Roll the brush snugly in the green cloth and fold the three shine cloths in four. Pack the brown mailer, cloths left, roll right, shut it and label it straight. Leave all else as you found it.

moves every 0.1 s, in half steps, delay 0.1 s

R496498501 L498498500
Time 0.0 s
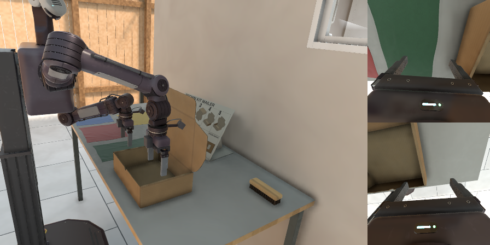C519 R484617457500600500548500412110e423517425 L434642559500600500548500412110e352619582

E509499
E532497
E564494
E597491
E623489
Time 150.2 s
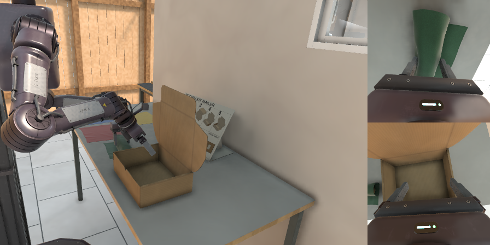C519 R472613487549583527548500412110e414557390 L424654576500600500412500452058e340586545

hold
L497498500499500499496
hold
L500498500500500500496
hold
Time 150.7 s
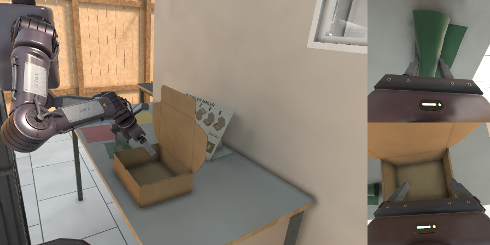C519 R472613487549583527548500412110e414557390 L424654576501600500412501452046e340586545

L497500500500500500496
hold
L497500500500500500496
hold
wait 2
L494498500503500494500
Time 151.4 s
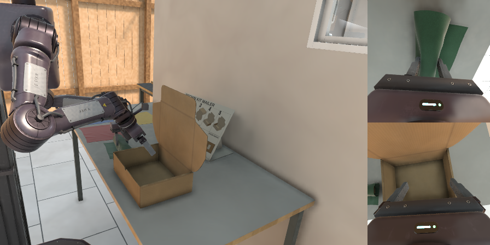C519 R472613487549583527548500412110e414557390 L425654576501600500412501452044e340586545

L493496499505500488500
L491496497507500487500
L493494496508500486500
L494494497509500484500
L494494497509500481500
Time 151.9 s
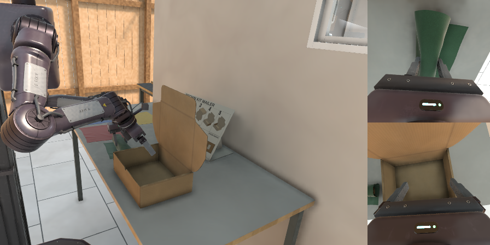C519 R472613487549583527548500412110e414557390 L423653576511599507413513452044e330585545

L493494499509500481500e459494500
L494494497509500481500
L496496499511500480500
L496496499512500478500
L494496500512500478500
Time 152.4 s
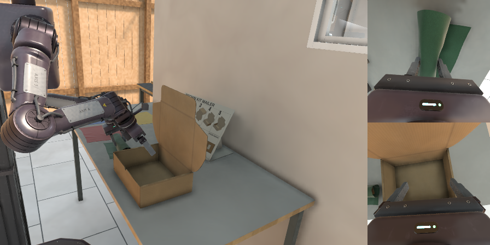C519 R472613487549583527548500412110e414557390 L422652575529594516418533454044e318582547

L497494500512500478500
L497494500512500478500e469488507
L500496500513500477500
L503496503513500477500
L504496504513500477500
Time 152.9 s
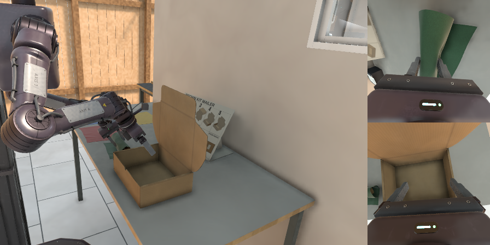C519 R472613487549583527548500412110e414557390 L422651575548584527427555459044e310579550

L507498504512500478500
L509498505512500478500
L509498505512502478500
L509500505512502478500
L509500508511500480500
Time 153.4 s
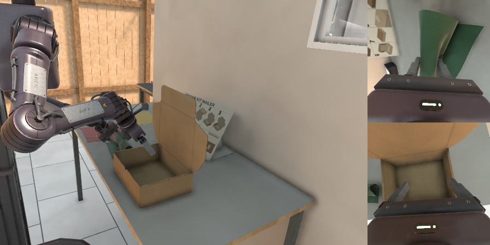C519 R472613487549583527548500412110e414557390 L425651577564568535440573467044e308578550

L512500508511500480500
L514500508511500480500
L513502507509500481500
L509502505509500484500
L503504503508500486500
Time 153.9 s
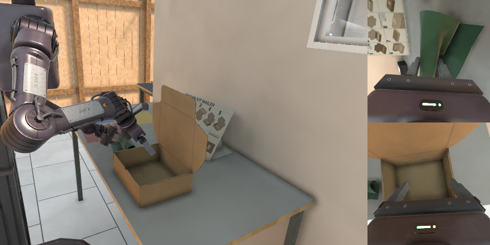C519 R472613487549583527548500412110e414557390 L429652579575552541455586475044e311580549

L500506503507500487500
L499506501507500487500
L500502500
hold
hold
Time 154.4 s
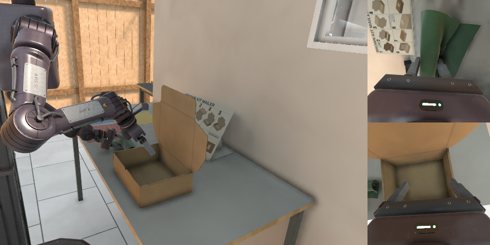C519 R472613487549583527548500412110e414557390 L429653579580542544463591480044e312580548

hold
L497500500500500500510
hold
hold
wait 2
L497500500
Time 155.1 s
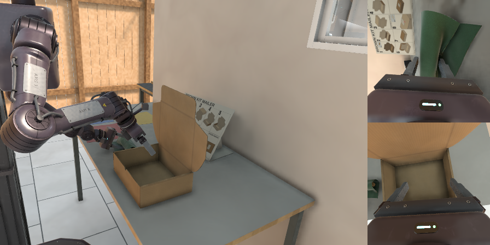C519 R472613487549583527548500412110e414557390 L429653579579542544463591480053e312580548

hold
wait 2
L488498495
L480494489
L477490487
L474490487
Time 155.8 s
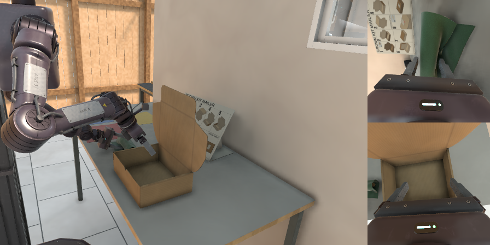C519 R472613487549583527548500412110e414557390 L426652577579542544463591480054e309579547

L470488486499500501500
L468486484497500503503
L477484489496500507500
L484484493493500513508
L491484497489500520500
